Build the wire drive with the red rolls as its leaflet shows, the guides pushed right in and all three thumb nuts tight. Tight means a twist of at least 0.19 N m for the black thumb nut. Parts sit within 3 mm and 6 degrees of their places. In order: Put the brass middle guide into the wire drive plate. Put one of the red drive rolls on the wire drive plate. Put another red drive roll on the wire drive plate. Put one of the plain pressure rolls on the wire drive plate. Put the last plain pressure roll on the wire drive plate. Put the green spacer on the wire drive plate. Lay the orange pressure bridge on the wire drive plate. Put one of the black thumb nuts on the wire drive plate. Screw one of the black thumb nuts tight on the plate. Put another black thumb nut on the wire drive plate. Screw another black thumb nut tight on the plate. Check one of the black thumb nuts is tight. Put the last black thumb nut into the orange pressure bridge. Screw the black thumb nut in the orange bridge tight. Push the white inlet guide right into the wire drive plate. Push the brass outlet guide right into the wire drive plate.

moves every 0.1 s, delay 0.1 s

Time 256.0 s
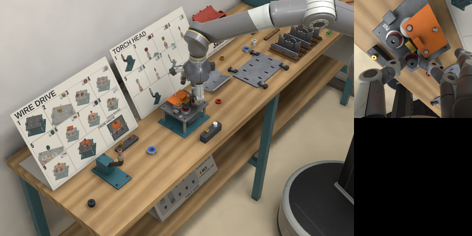C542 R524807626499600505481495598026t500473676i530596676m500523678r470594676e615701604

Rt500501500i500514492r500514493
Rt500501500i500516490r500519490
Ri500516490r500516490
Ri500514490r500514490
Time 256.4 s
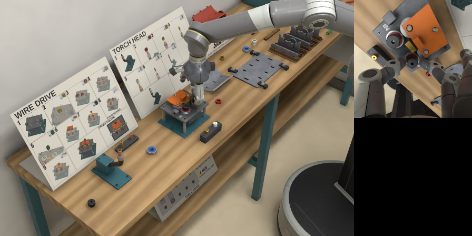C542 R524807626499600505481495598029t500473676i530607670m500525678r470608670e615701604

Ri500511492r500510492
R500499500t500496500i500508494m500503500r500508493
R500497500i500504496r500504496
R500490500
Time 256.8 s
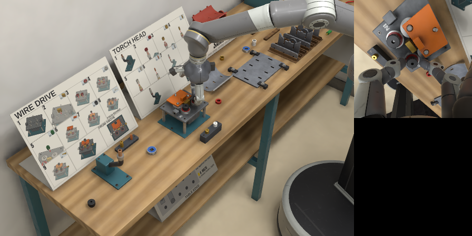C542 R524807626499600505481495598030t500472676i530623659m500526678r470622659e615701604

R500480500i500502498r500502499
R500473500i500505496
R500472500i500505496
R500478500500500500500
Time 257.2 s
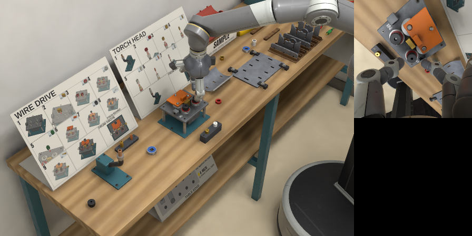C542 R524799626499600505481495598036t500469676i530621660m500528678r470625656e616697605

R500490500
hold
hold
hold
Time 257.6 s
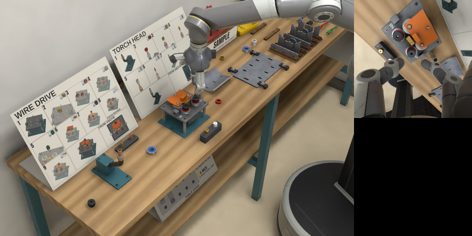C542 R524793626499600505481495598036t500469676i530623658m500528678r470625657e618695605

B500500501
B502500507
B506500520
R500500498 B511500534
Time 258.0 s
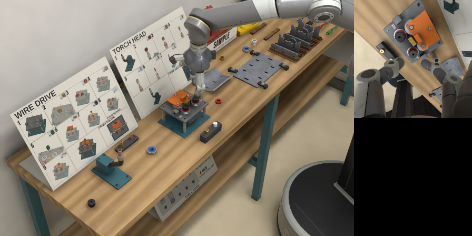C542 R524793623499600504479495598036t500469676i530623658m500528678r470625657e618695604

R500500496 B515501547
B518501557
B520501564
R500500500 B521501570
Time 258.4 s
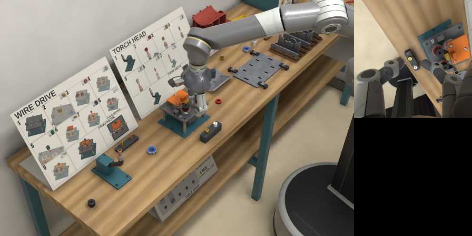C542 R523793590498600504465495593036t500469676i530623658m500528678r470625657e618695589

R500500499 B522502573
B522502572
B521501567
B519501560
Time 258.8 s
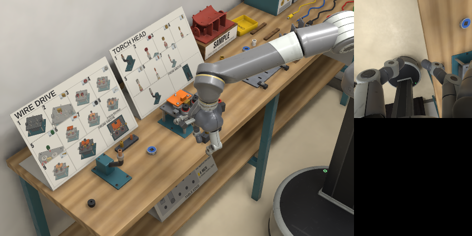C542 R530793544498600504445495583036t500469676i530623658m500528678r470625657e624695565

B517501553
B513501542
R500500501 B509500528
B505500514
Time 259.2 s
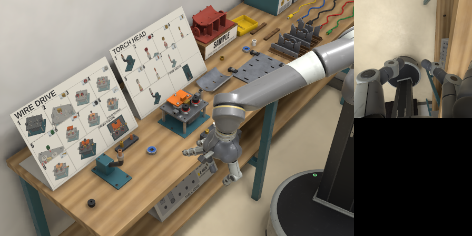C542 R541793515497600504433495574036t500469676i530623658m500528678r470625657e631695547

R498499503 B504500503
B509500495
R500500500 B518500491
B527500487
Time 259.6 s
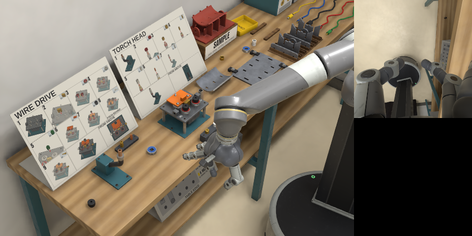C542 R540793513497600504433495574036t500469676i530623658m500528678r470625657e631695544

B535500483
B542499479
R499500501 B549499476
B556499475
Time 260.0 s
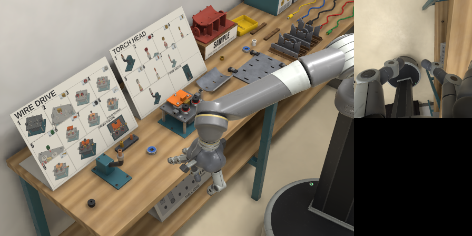C542 R525793507497600504437495578036t500469676i530623658m500528678r470625657e620695534

R499501499 B561499474
B564498471
B566498469
B568498470
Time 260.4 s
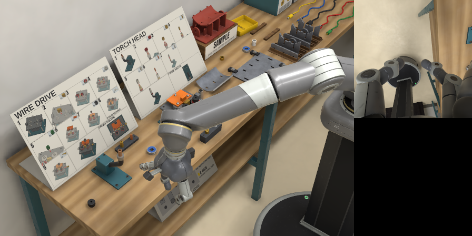C542 R501793499497600504444495583036t500469676i530623658m500528678r470625657e598695518

B568498470
B567498470
B565498471
B562498473
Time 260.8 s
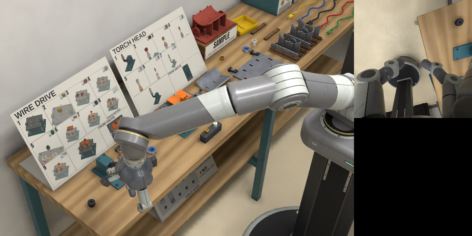C542 R474793492498600504452495588036t500469676i530623658m500528678r470625657e573695502

B557499475
B551499478
B544499479
B537499483
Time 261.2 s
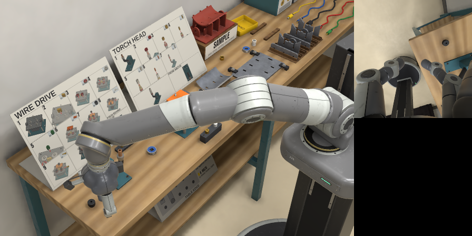C542 R452793488498600505459495591036t500469676i530623658m500528678r470625657e550695491

R501499500 B530499487
B521500491
B512500496
hold
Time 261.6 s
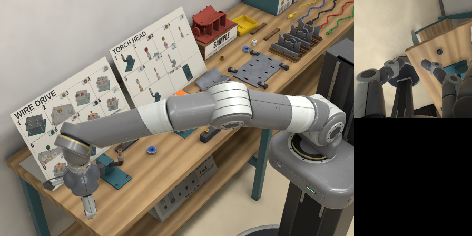C542 R441793486499600505462495592036t500469676i530623658m500528678r470625657e538695485

hold
hold
hold
hold
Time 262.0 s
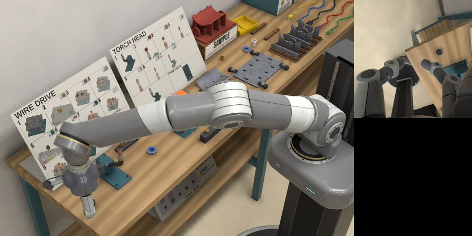C542 R441793487498600504462495592036t500469676i530623658m500528678r470625657e537695485

R499500508
R498502517500499500500
R496513528
R495525536500499500500
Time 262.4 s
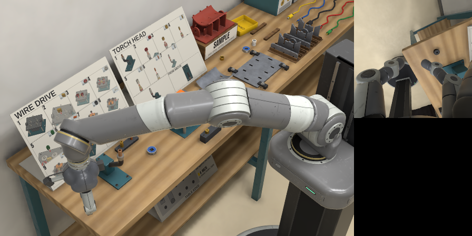C542 R441794491498600504461495592036t500469676i530623658m500528678r470625657e536695486

R495532540500498500500
R495533542
R494532541500499501500
R495531537500498501500
